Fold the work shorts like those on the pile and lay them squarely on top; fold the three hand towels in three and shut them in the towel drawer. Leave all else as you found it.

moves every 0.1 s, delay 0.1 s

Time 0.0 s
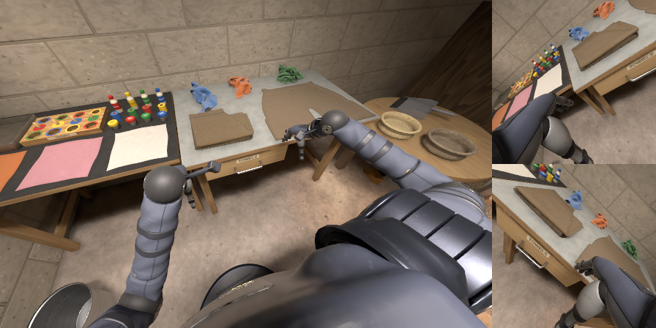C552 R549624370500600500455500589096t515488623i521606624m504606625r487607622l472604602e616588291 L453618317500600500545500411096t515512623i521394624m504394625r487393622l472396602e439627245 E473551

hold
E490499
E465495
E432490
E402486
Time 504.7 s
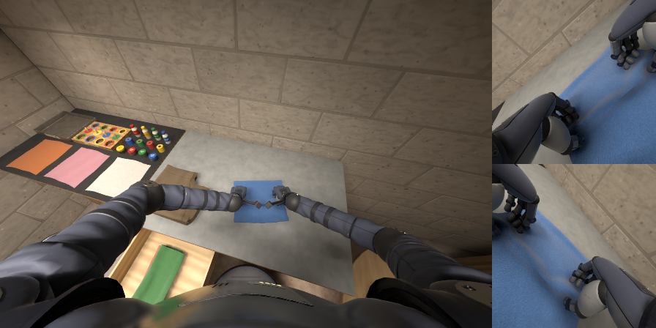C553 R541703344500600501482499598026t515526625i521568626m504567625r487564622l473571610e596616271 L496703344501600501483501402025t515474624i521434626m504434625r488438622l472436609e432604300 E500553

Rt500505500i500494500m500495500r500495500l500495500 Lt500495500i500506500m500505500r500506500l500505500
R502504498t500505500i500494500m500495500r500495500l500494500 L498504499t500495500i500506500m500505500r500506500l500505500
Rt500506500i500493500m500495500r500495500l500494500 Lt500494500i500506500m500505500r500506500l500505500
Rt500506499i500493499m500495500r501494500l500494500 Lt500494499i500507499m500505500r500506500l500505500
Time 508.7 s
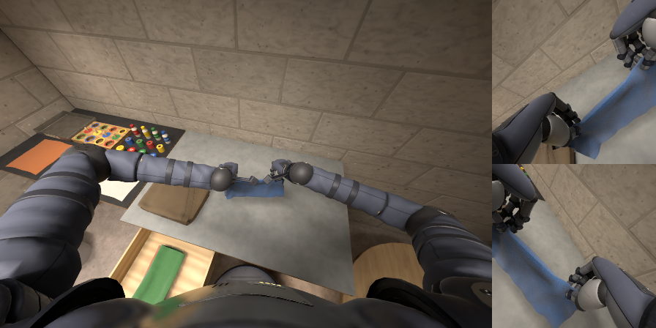C553 R533653347500600504475496597001t518539624i524555626m503555625r487548622l472550609e609600279 L487653343499600505490505401002t514460624i520444626m502444626r487452621l472450609e410576307 E500553

Rm502490495
Rt502534483
hold
hold
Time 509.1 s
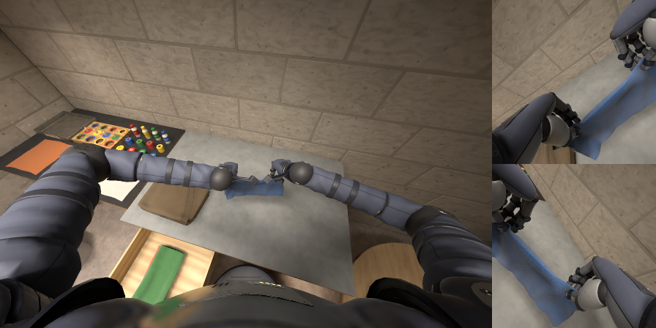C553 R533653347499600505475496597001t518539624i524555626m505555626r487548622l472550609e609600279 L487653343499600505490505401002t514460624i520444626m502444626r487452621l472450609e409576307 E500553

hold
hold
hold
hold
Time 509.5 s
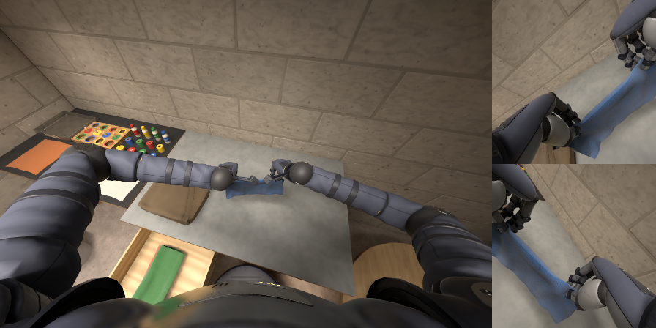C553 R533654347500600505475495597001t518539624i524556626m505555626r487548622l472550609e609600279 L487653343499600505490505401002t514460624i520444626m502444626r487452621l472450609e409576307 E500553

hold
hold
hold
hold
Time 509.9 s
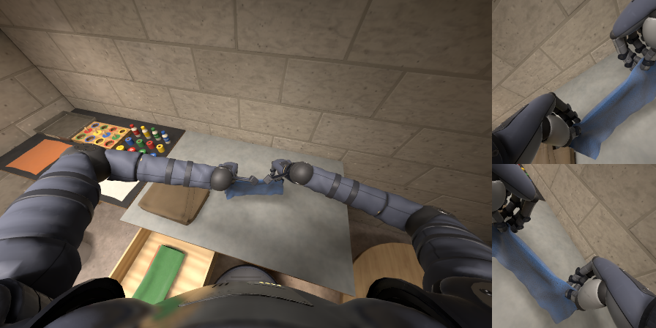C553 R533654347500600505475496597001t518539624i524556626m505555626r487548622l472550609e609600279 L487653343499600505490505401002t514460624i520444626m502444626r487452621l472450609e410577307 E500553

hold
hold
hold
hold
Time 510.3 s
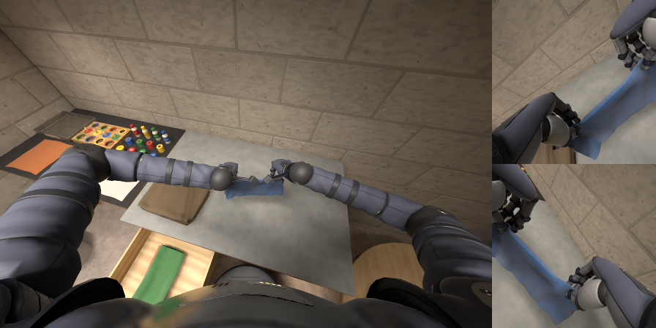C553 R533654347500600505475496597001t518539624i524556626m505555626r487548622l472550609e609600279 L487653343499600505490505401002t514460624i520444626m502444626r487452621l472450609e410577307 E500553

hold
hold
hold
hold
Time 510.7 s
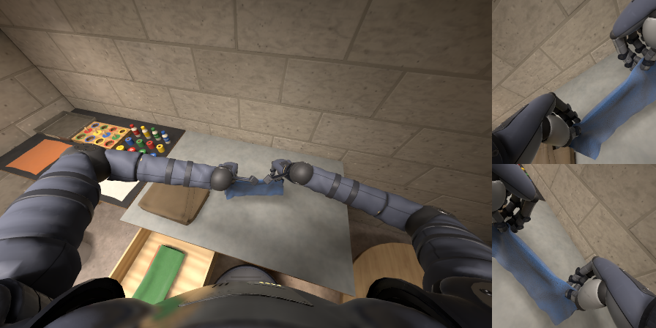C553 R533654347500600505475496597001t518539624i524556626m505555626r487548622l472550609e609600279 L487653343499600505490505401002t514460624i520444626m502444626r487452621l472450609e410577307 E500553

hold
hold
hold
hold
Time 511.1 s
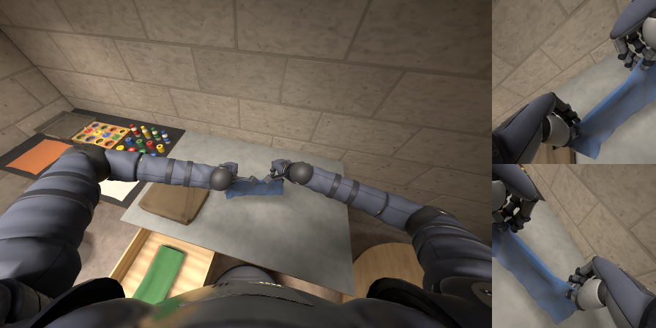C553 R533654347500600505475496597001t518539624i524556626m505555626r487548622l472550609e609600279 L487653343499600505490505401002t514460624i520444626m502444626r487452621l472450609e410577307 E500553

hold
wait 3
B500500504
B500500511
B500500520
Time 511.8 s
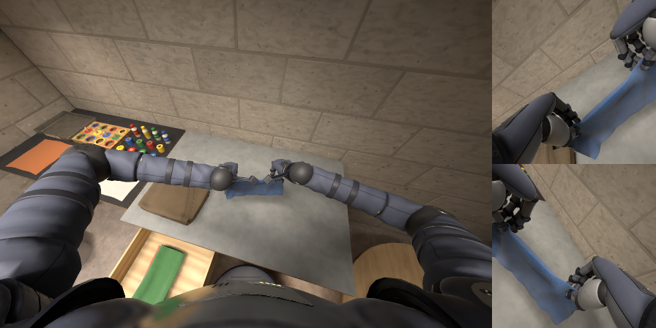C553 R533654347499600505475495597001t518539624i524556626m505555626r487548622l472550609e608600279 L487653343499600505490505401002t514460624i520444626m502444626r487452621l472450609e409577307 E500553

L498500499 B500500528
R498500500 L498500499500499500500 B500500537
B500500545
L499500500 B500500552
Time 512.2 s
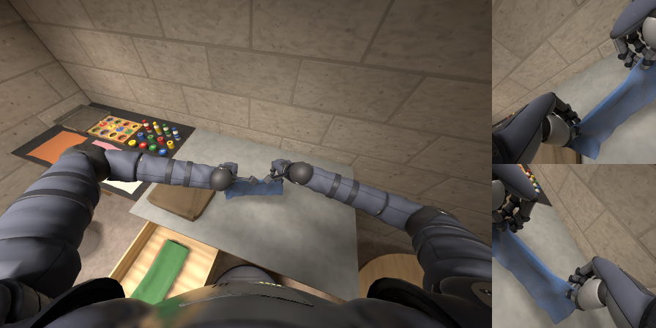C553 R533654347499600505475495597001t518539624i524556626m505555626r487548622l472550609e608600279 L487653343499600505491505401002t514460624i520444626m502443626r487452621l472450609e409577307 E500553

B500500558
B500500564
R499499500 B500500569
L498499500i499522491 B500500574
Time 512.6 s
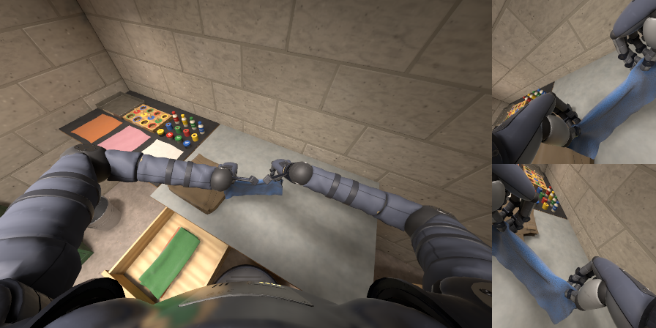C553 R533654347499600504475496597001t519539624i524556627m505555626r487548622l472550609e608600279 L486653343499600505491505400002t513460624i520444626m502443626r487452621l472450609e409577307 E500553

B500500578
Li499522490m502512494l500501500 B500500581
Lr500501500 B500500583
B500500584
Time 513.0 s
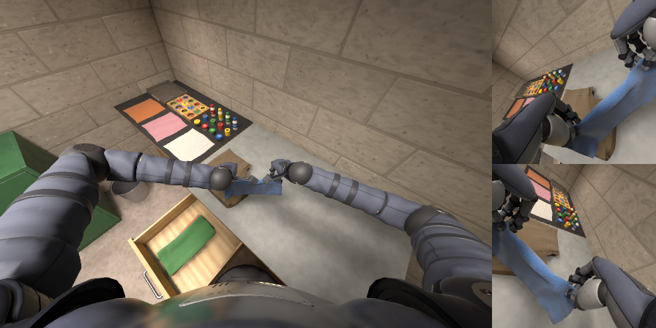C553 R532654347500600504475496597001t520539624i524556627m505555626r487548622l472550609e608600279 L486653343499600505491505400001t513460624i521445626m502443626r487452621l472450609e409577307 E500553

B500500584
L499500499 B500500583
B500500582
L500500499m502513494 B500500580
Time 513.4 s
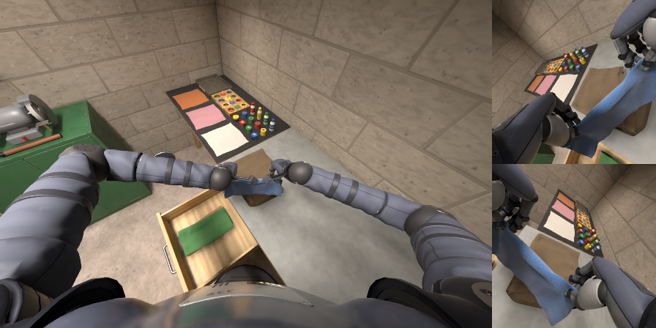C553 R532654347500600504475496597001t520539624i524556627m505554625r487548622l472550609e608600279 L486653343499600505491505400001t512460624i520445626m503443626r487452622l472451609e409577307 E500553

Lt508468484 B500500576
B500500571
B500500566
B500500561
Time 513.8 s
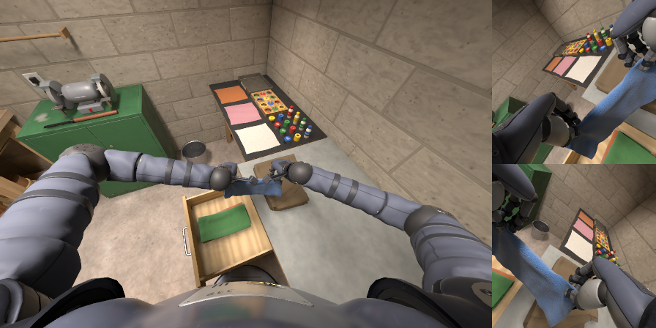C553 R532654347500600504475496597001t521539624i524557627m505554625r487548622l472550609e607600281 L486653343499600505491505400001t511460623i520445626m503442627r487452622l472451609e407577305 E500553

B500500555
R501500499 B500500548
B500500540
L501500500 B500500531
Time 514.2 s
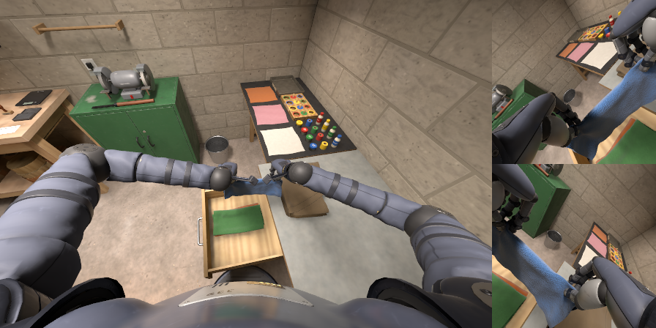C553 R533654347500600504475496597001t522539624i524557627m505554625r487548622l472550609e608600280 L486653343499600505491505400001t510459623i520445626m503442627r487452622l472451609e408577306 E500553

B500500523
R502500500 B500500515
R502500500 L502499500
hold
